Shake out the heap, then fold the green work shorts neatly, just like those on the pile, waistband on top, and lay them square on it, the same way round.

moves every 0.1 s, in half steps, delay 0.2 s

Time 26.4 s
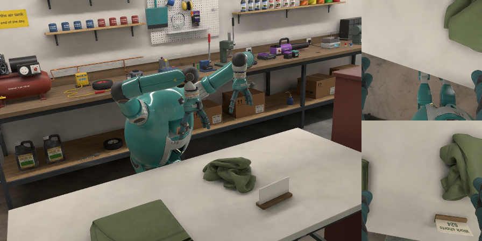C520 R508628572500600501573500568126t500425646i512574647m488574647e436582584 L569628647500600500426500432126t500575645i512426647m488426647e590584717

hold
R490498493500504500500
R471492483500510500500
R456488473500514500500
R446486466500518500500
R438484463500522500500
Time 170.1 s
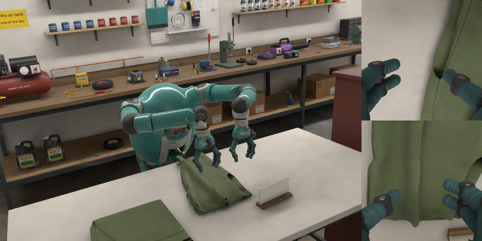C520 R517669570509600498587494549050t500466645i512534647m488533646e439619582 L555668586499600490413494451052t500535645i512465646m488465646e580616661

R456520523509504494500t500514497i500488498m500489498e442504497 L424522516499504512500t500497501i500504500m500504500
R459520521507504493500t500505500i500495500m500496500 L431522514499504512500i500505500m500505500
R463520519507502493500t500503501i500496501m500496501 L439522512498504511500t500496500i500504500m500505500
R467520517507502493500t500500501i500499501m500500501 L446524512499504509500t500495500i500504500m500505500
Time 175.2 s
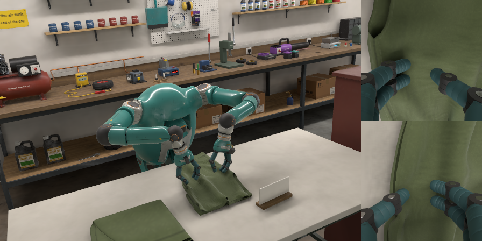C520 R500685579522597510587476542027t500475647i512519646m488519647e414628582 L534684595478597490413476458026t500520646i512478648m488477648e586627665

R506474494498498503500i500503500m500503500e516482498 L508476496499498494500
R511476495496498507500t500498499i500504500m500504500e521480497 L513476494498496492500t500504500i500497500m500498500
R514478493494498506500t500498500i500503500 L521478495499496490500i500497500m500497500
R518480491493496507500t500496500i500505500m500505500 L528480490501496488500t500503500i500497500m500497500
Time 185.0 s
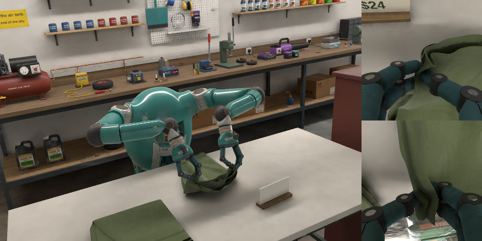C520 R504668544536584459586488550000t500494641i512508645m488508644e409622566 L547668565510584446406490467000t500506642i512491645m488492644e590618653

hold
hold
hold
L500500500
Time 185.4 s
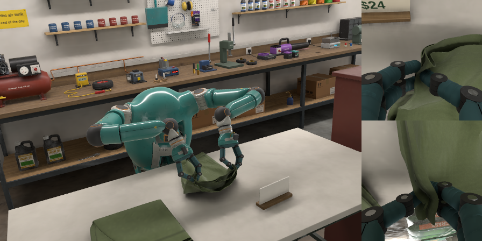C520 R504669544535584459586488549000t500494641i512508645m488508644e409622566 L547669565510584447406490467000t500506642i512491645m488492644e590618652

hold
B498500500
B489500500
B474500500
B459500500
B449500500
B445500500
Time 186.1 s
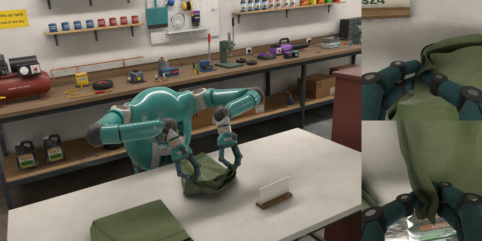C520 R501669550535584459586488549000t500494641i512508645m488508644e404622575 L544669570510584447406490467000t500506642i512491645m488492644e585618662

B448501501
B456501501
B469500500
B485500500
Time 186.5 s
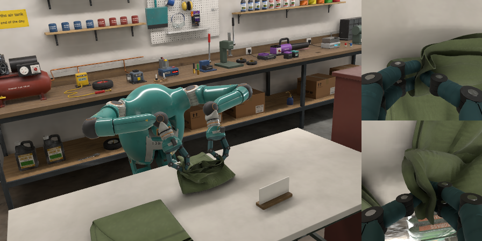C520 R491668572536584459586488550000t500494641i512508645m488508644e395622595 L534668593510584447406490466000t500506642i512491645m488492644e576618682

hold
hold
hold
hold
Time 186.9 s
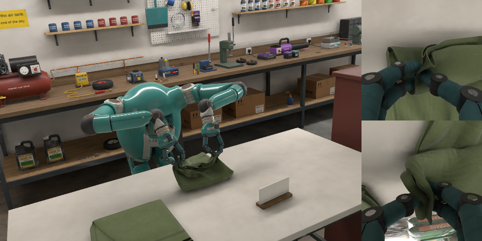C520 R488669577536584459586488550000t500494641i512508645m488508644e393622598 L531669598510584447406490466000t500506642i512491645m488492644e574618686

hold
hold
hold
hold
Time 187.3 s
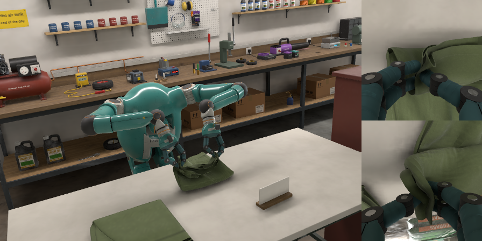C520 R488669577535584459586488550000t500494641i512508645m488508644e393622598 L531668598510584447406490466000t500506642i512491645m488492644e574618686

hold
hold
R489502517489500495500 L494504520489498495500
R481506533478500490500 L489506538479498491500
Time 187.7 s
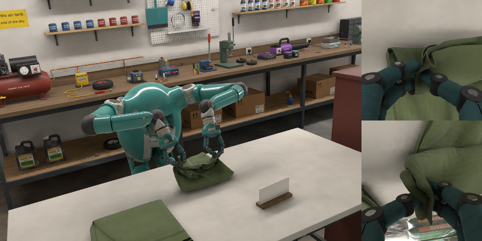C520 R488669577535584459586488550000t500494641i512508645m488508644e393622598 L531669598510584447406490466000t500506642i512491645m488492644e574618686

R476508539476500489500 L486506546475498491500
R477508538476500489500 L485508543475498491500
R479510534475500488500 L487510537476498489500
R482510534476500489500 L487512534478498490500
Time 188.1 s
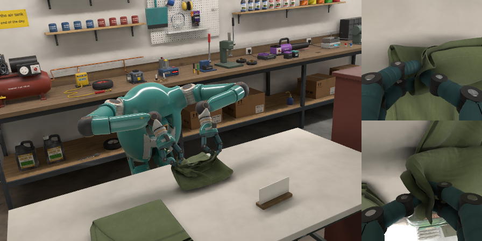C520 R484670584541574447585490552000t500494641i512508645m488508644e387624599 L529669605516574435406490467000t500506642i512491645m488492644e578621691

R483510532482502491500 L485512533481498492500
R486510529487500494500 L487510530486498496500
R487512527489500495500 L488512528489500495500
R488516525491500496500 L488516528492500494500e501514498
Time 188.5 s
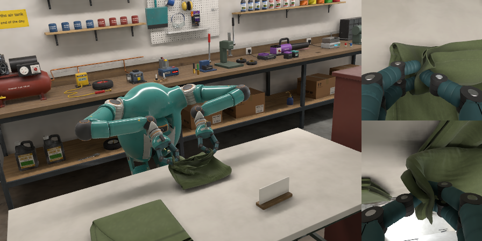C520 R481671590546563437585491553000t500495641i512508645m488508644e385628599 L527671612521563425406491467000t500506642i512491645m488492644e579625692

R488518525491500496500 L489518527492500494500
R489516524491500496500 L490516522489500495500
R492516519492500497500 L493516517492500497500
R497512512495500497500 L495510511495500497500
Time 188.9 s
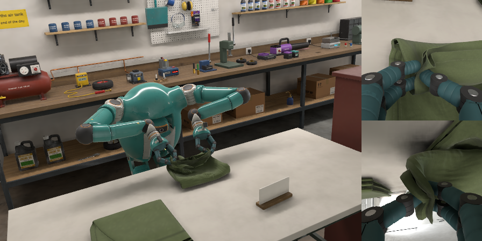C520 R478675596549555432584492554000t500495641i512508645m488508644e386634599 L524675618523555420406492468000t500506642i512491645m488492644e579630692

R499510509495500497500e502528501 L487510508497500498500e487470477
R497510508494500498500e498554506 L487510508497502498500e470410458
R494508506496502499500e496558509 L500506507497500498500e470400463
Re496532507 L507502504498498499500e482446483
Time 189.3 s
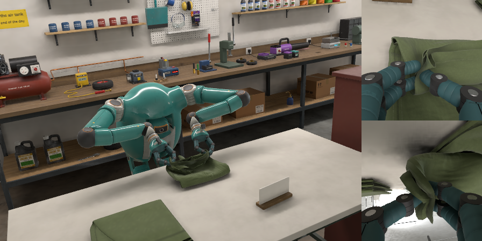C520 R477677599550551430584493554000t500495641i512508645m488508644e386641600 L522677621524551417405492468000t500506642i512491645m488492644e576623687

L506500502
hold
hold
hold
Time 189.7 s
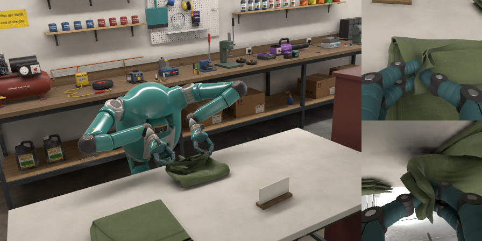C520 R477678599549550429584493554000t500495641i512508645m488508644e385646601 L523678621525549417406493468000t500506642i512491645m488492644e574616685

hold
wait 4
Re496510502 Le494492494
Le490484493
Le485468487
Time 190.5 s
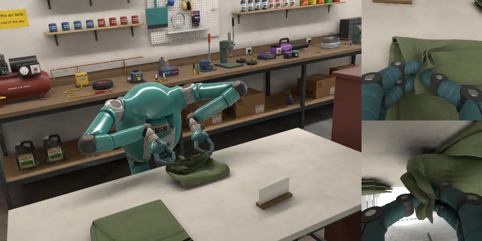C520 R477678599549550429584493554000t500495641i512508645m488508644e385646601 L523678621525550417406493468000t500506642i512491645m488492644e573616685

Re497504501 L500500500e478460483
R499502502 Le472454484
Le458436477
Le447434472
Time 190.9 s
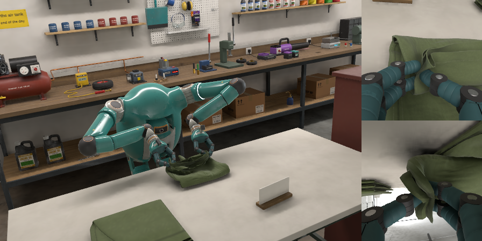C520 R477677599550549429584493554000t500495641i512508645m488508644e385647601 L523677621525549416406493468000t500506642i512491645m488492644e569607682

Re496494502 Le436424469
Le425426469
L500498500501498498500e437442475
Le462472484
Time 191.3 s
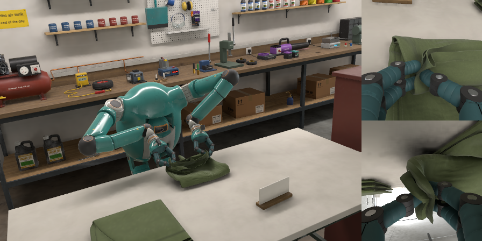C520 R477677599549549428584493554000t500495641i512508645m488508644e385646602 L522677621524549416405493468000t500506642i512491645m488492644e556591676

hold
hold
Le498496499
hold
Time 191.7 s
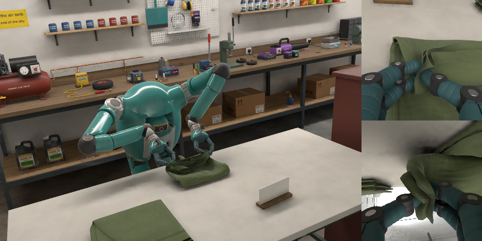C520 R477678599549550429584493554000t500495641i512508645m488508644e385646602 L522678621525549417406493468000t500506642i512491645m488492644e551588674

hold
hold
hold
hold
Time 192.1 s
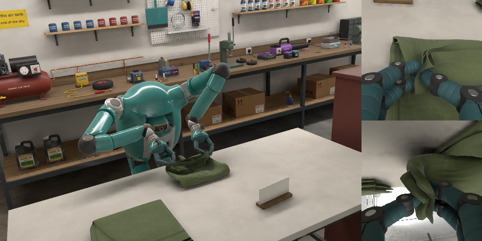C520 R477678599549550429584493554000t500495641i512508645m488508644e385646602 L522678621525550417406494468000t500506642i512491645m488492644e550588674

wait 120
R501486496491502496500 L502488497492496494500e483498489
R502474494481504492500 L503476495483494489500e473504479
R502472494477506492500 L502474494480492487500e472512474
R502474494477506492500 L503476492477492487500i500520490e476518472
R502478494477506492500 L503480495477492487500e474526471
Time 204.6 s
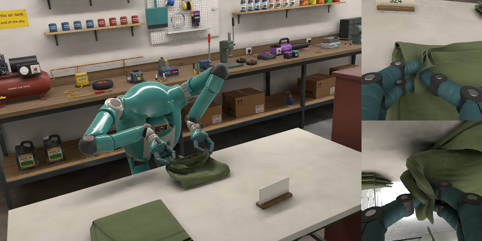C520 R477674598550541424585495553000t500495641i512508645m488508644e387647602 L523674621530541414406496465000t500506642i512491645m488492644e546588670

R499482497477506492500 L501482498480490487500e470526470
R498486499476506489500 L501486498480490487500
R498486499476506489500t500521488 L501486498477490487500
R500490500478506490500 L500490500479490488500e461528469
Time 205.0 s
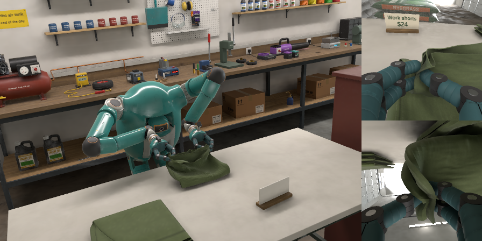C520 R477669597549526417587498550000t500495641i512508645m488508644e389650602 L523670620538526411408498460000t500506642i512491645m488492644e542592665

R500492500478506490500m500481491 L500492500479490488500e440518467
R497494501478506490500t500521487e509532508 L500492500479490488500e398504465
R497498501479506491500i500479489e503542514 L502494501481492489500e370496471
R497496501487504494500m500480490 L500492500486494493500e412496484
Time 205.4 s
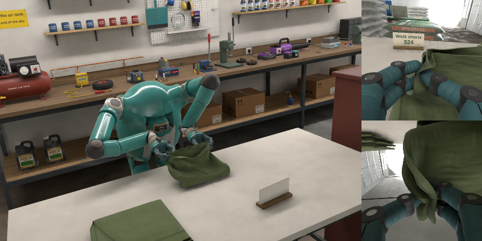C520 R478666597546507412589499546000t500495642i512509645m488508645e392654603 L524667619546508412411500454000t500506642i512491645m488492644e532598659

Le467500495
hold
hold
hold
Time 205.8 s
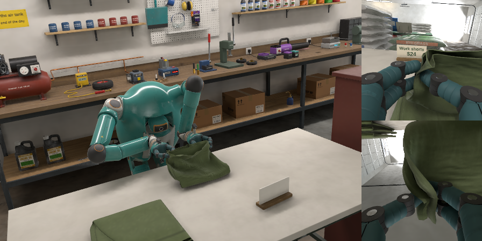C520 R477665597544496410590500544000t500495642i512509645m488508645e393659605 L524665619549496413413499451000t500506642i512491645m488492644e513597655

hold
hold
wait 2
R497502501t500520487e495512504 L502502504e496500499
R496504499t500513492i500485493m500486494e491518506 L501504506t500486493i500513494m500512495e487500498
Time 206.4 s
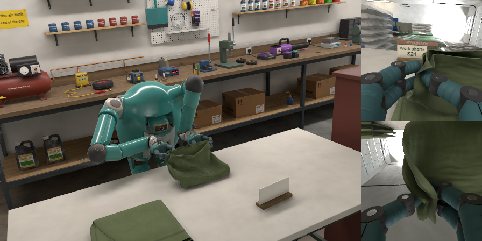C520 R477666597544496410590500544000t500495642i512509645m488508645e393659605 L524666619550496413413499450000t500506642i512491645m488492644e514597655

R494504501t500497500i500500498m500500499e490518508 L501506506t500502500i500500499m500499500e484502499
R494502501t500489504i500506501m500506502e489516509 L501506506t500511503i500493501m500492502e485502497
R495504504t500481504i500514501m500514502e491518511 L503506507t500518504i500486502m500485502e491504499
R495504504t500486504i500509502m500510502e491518511 L501506506t500513504i500489502m500489502
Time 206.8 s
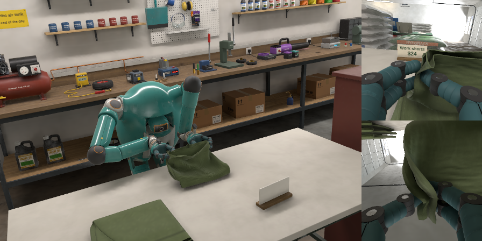C520 R477666597544496410590500544000t500494642i512510646m488509645e392662606 L524666620549496413413499451000t500507642i512491645m488492645e511598654

R496504502t500487501i500511501m500512501e491518511 L498506506t500512501i500489501m500489501
R496504502t500497500i500503500m500503500e491516511 L498504506t500504500i500496500m500496500
R497506505t500494500i500507500m500507500e492518512 L499504504t500506500i500493500m500493500
R495504504t500498500i500503500m500503500e489518512 L501504506t500503500i500496500m500496500
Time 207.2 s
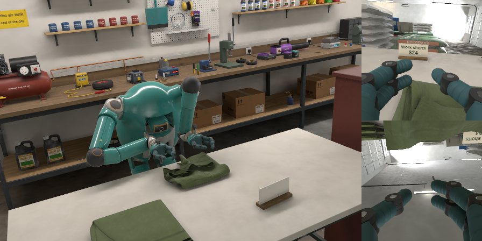C520 R476667598544497410590500544029t500476646i512522647m488522647e389667608 L524667622550497413413499450029t500524646i512477647m488478647e510599654

R486502496502504501500t500494500i500507500m500506500e483520515 L511504509502498501500t500505500i500494500m500494500
R476500489503508502500t500498500i500503500m500502500e476520518 L521502512503494502500i500497500m500497500
R468500486506508502500t500495500i500505500m500505500e471518519 L529500514506490502500t500505500i500495500m500495500e530490506
R465498484508510503500t500497500i500502500e468518519 L534500518508490503500e539488510
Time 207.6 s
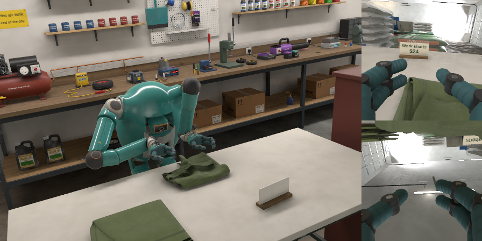C520 R473668598542498409591500542039t500471646i512528647m488527647e385671612 L525668623551498414414499449040t500529646i512472647m488472647e511599654

R463498483507510504500t500495500i500505500m500506500e469518520 L535498519508490503500t500504500i500496500m500495500e541486511
R463498483507510504500t500497500i500503500m500503500e472518520 L535498519508488503500t500503500i500497500e541486511
R467500485507510504500t500495500i500505500m500505500e476520522 L530500516507490504500t500504500i500496500m500496500e538490511
R472498488505508503500e481518521 L525498512505492503500e532490510
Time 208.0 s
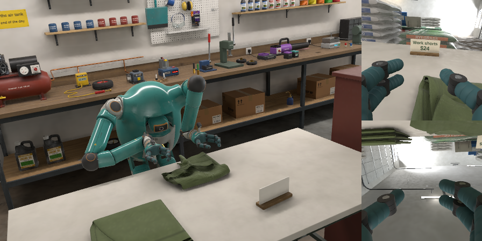C520 R465668594536504407593500536048t500467646i512532647m488532647e378675616 L533668627557503418418501443049t500533646i512468647m488467647e520597656

R484498494503506499500e489512512 L514500507
Re498506503
L500500500
R500502500
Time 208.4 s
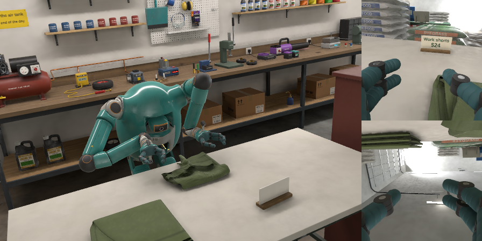C520 R460667592531507405595500531055t500463646i512535647m488536647e375677619 L537668630561507421421501439055t500537646i512465647m488465647e524595657

R501500498502500501500t500502499i500499499m500498499 L501498498502500501500t500499500i500501500m500501500
R508494496509498504500t500501500i500499500e506526516 L501494491508502506500
R516488494517494507500m500499500e524582562 L502490482515504510500
R515488488522496510500t500503500i500498500m500498500e549608593 L502488479519506511500t500497500i500502500m500502500
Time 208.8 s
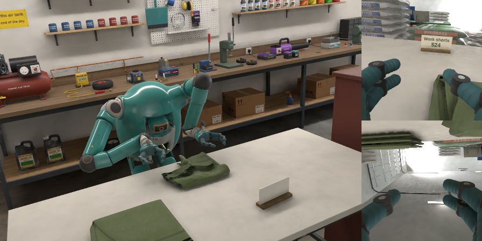C520 R461667592531508405595501531054t500464646i512535646m488535647e376680620 L538668629561509421421501439054t500536646i512465647m488465647e525593659

R511486483524496511500t500501500i500499500m500499500e563570561 L501486477523506513500t500493499i500505499m500505499e534434549
R516484484525496509500t500503500i500498500m500498500e560516504 L501486474526508515500t500497500i500502500m500502500e554440560
R519486486525494509500t500501500i500499500m500499500e558488471 L499490473526508515500t500501500e563452564
R521488487527494511500t500503500i500498500m500498500e557480466 L498490474523508516500t500502500i500500501m500500501e561464563
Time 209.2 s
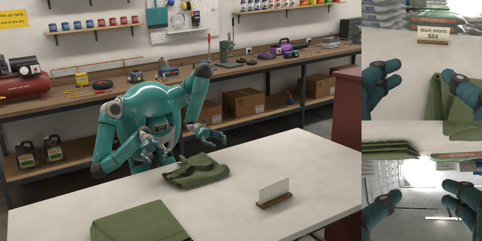C520 R464665590533524409594501534051t500466646i512534647m488534647e385694632 L538666625557523421419503442049t500533646i512467646m488467647e529582665

R521490487527496511500t500501500i500499500m500499500 L498490474523508516500t500501500m500501500e561474560
R522490488525496512500t500503500i500498500m500498500 L496490473524508514500t500497500i500502500m500502500e554482556
R522494488525494512500t500501500m500499500 L495494472526508515500t500493499i500505499m500505499e545490547
R527494489527494511500m500499500e524442446 L495496472525506517500t500498500i500503500m500502500e539496538
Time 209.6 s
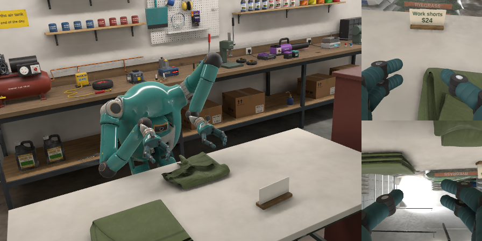C520 R469663587533546418592502539047t500468646i512532647m488532647e401689624 L537664619548546425415504448048t500533645i512468647m488468647e545573681

R525494488528496509500i500499500m500499500e494406423 L495496472525504517500t500501500i500501500e533500529
R522498486529498510500i500499500e491406431 L492498473525504517500e525506519
R523498487529498510500m500499500e505420450 L490498472525504517500t500501500e519508511
R527498492529498510500t500501500i500499500m500499500e516436465 L490498472525504517500e515512503
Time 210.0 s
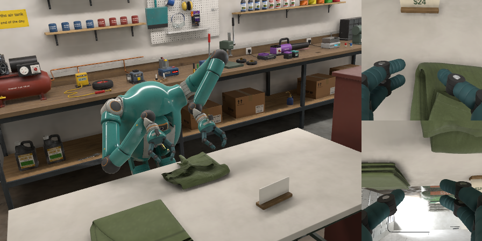C520 R474662584531565430591501542045t500469646i512531647m488531647e403673611 L536664613538565434412503452043t500530645i512471647m488470647e552573688

R529498493529498510500i500499500m500499500e524446475 L491498470524504518500e514516497
R530500491529496510500i500498500m500499500e529454481 L490498469524504518500t500499500m500501500e514524490
R530502491529496510500m500499500e532460485 L487500469525504517500e514532483
R532502492529498510500t500501500m500498500e536464490 L487502469527504518500t500498500i500502500m500502500e508534474
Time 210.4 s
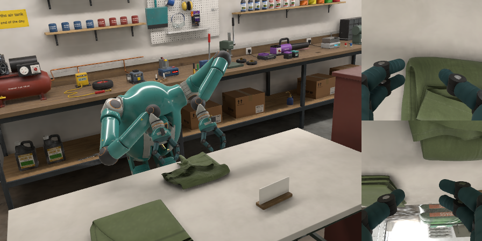C520 R480662583526581447590499543044t500469646i512530647m488530647e408660605 L533663607527581447411500455043t500531645i512471647m488470647e555576687

R533502493528498509500m500499500e536462493 L487502469527504518500t500494499i500505499m500505499
R535506495528496509500t500501500i500499500m500499500e533458493 L484502470525504517500t500498500i500502500m500502500
R533508493529496510500m500499500e533456493 L484504470525504517500t500501500m500499500
R526506493522498507500e525464495 L487504477520502513500i500499500m500498500
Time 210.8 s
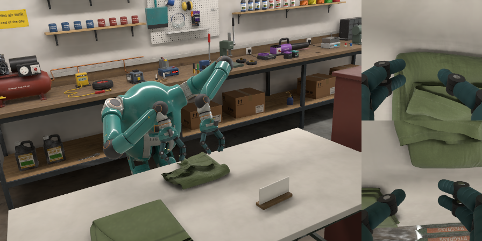C520 R487663581520592467590496544042t500470646i512529647m488529647e415652603 L530664600514592464410497457037t500527645i512473646m488473646e555583681

R514502497509500504500 L492504490i500499500m500499500
hold
hold
hold
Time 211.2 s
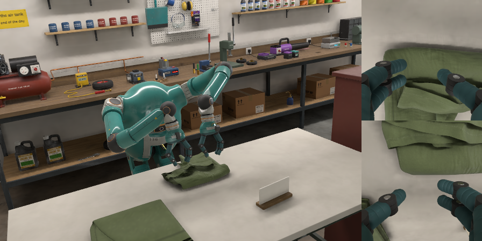C520 R491665581516597479589495545040t500470646i512528647m488528647e419646602 L527665596506597475410495457040t500529645i512473646m488472646e553587676

R499518497504500501500e492500497 L499516502506500502500i500499500m500499500
R499534497511500502500i500501500m500501500e489496495 L498532503512500503500
R499540497513500506500e491492496 L495538504512500503500i500499500
R499536497513500506500t500499500e492488497 L495536504512500503500i500499500
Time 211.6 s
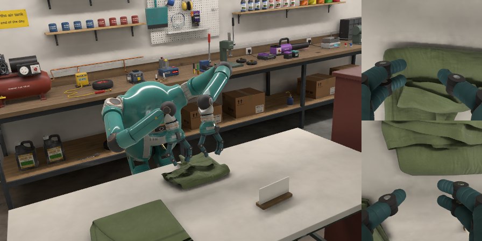C520 R491667581515597482589494545040t500470646i512528647m488528647e418646602 L527667597506597478410495457040t500529645i512472646m488472646e553589675

R501534498514500504500e495488497 L495534504514500504500
R501534498512500503500i500501500m500501500e495488497 L495534504514500504500t500501500i500499500m500499500
R501532498511498505500e499488497 L495530504512500503500
R498528499513498506500t500499500e503488499 L495526504512500503500
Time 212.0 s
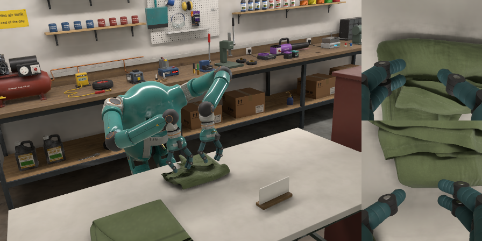C520 R491674580512599490590494544042t500470646i512529647m488529647e417644601 L526674598503599486410497457041t500529645i512471646m488471646e552593671

R498528499514500504500e507496500 L495528504515500503500
R500526500512500503500 L496526502513500502500
R500526500 L498526503
R500522500502500501500 L498520503502500501500
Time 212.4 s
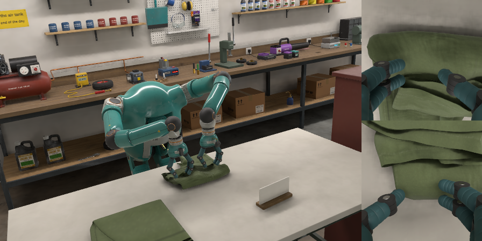C520 R491682580508600501590493544043t500469646i512530647m488530647e418643601 L525681599500600498410500457042t500530645i512471646m488470646e549600666

R499522504 L497522505
R498522506 L497522505
R497518505 L497516505
R497512505 L496510507
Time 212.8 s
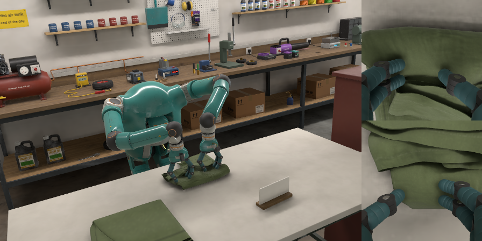C520 R491687581507600503590493544043t500469646i512530647m488530647e418645602 L524686600500600500410500457042t500530645i512471646m488470646e549602665

R496508509 L495508511
R493506514 L492504516
R489504519 L489502519
R490502522 L490502522
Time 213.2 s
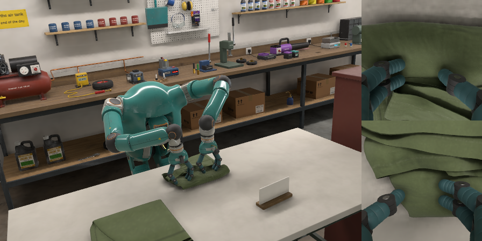C520 R490689583507600503590493544043t500469646i512530647m488530647e416647602 L523688602500600500410500457042t500530645i512471646m488470646e550602666

R493502514 L494502516
hold
L500500500
R500500500
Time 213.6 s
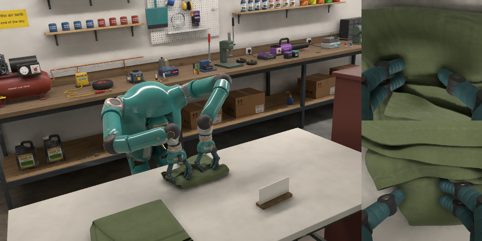C520 R488690586507600503590493544044t500469646i512530647m488530647e414648602 L521689606500600500410500457042t500530645i512471646m488470646e551601667

hold
Rt500500499
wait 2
R494500513 L494500513
R486498524 L491500525
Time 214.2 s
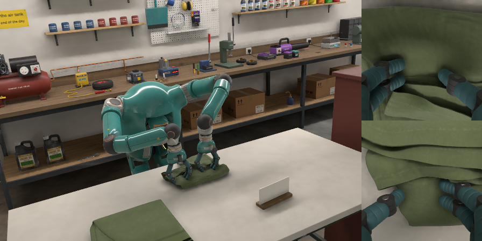C520 R488690586507600503590493544043t500469645i512530647m488530647e414648602 L521688605500600500410500457042t500530645i512471646m488470646e551601667

R483498529t500500501e474494495 L490498529
R483498529e474482492 L488498528
R484498528e476490496 L487500527t500501501
R484498528 L488500528
